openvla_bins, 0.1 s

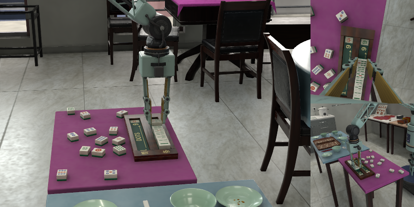R 4 48 1861, 0 94 33, 99 -5 14, 37. Base. Camera 736, 0 -94 -34

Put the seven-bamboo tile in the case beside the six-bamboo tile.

128 130 128 128 128 128 41 128 128 128
